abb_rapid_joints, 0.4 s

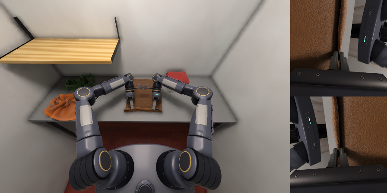R joints 17 79 56 66 -39 106 -39, 434 -66 830, -73 15 -66, 67 -1 -74, 6. L joints 20 77 56 66 -40 108 -43, 436 96 829, -74 -13 -66, -67 1 74, 4. Torso joints 460. Base. Head 0 52. Camera 49 0 1467, 61 0 -79, 0 -100 0
T_ROB_R: MoveAbsJ [16.7,78.7,55.9,65.9,-39.0,106.1,-39.3], vmax, fine, tool0;
T_ROB_R: g_MoveTo 5.5;
T_ROB_L: MoveAbsJ [19.5,77.5,55.8,66.4,-40.5,108.2,-42.7], vmax, fine, tool0;
T_ROB_L: g_MoveTo 4.3;
Set_torso [460.2];
Set_base [0.0,0.0,0.0];
Set_head [0.0,52.0];

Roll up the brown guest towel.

T_ROB_R: MoveAbsJ [16.0,78.6,55.9,64.1,-39.7,106.7,-40.3], vmax, fine, tool0;
T_ROB_R: g_MoveTo 6.9;
T_ROB_L: MoveAbsJ [18.0,76.7,54.0,64.2,-39.7,108.2,-44.6], vmax, fine, tool0;
T_ROB_L: g_MoveTo 0.0;
Set_torso [461.8];
Set_base [0.1,-0.1,0.0];
Set_head [0.1,51.9];
